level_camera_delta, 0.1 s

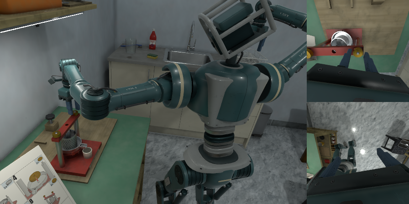R 543 242 1100, 0 100 0, 97 0 25, 110. L -320 514 796, 0 100 0, 36 0 93, 37. Base. Camera 1533, 4 49 87, 100 -8 0

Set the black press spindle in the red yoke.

L495470504499480497525 B500500500
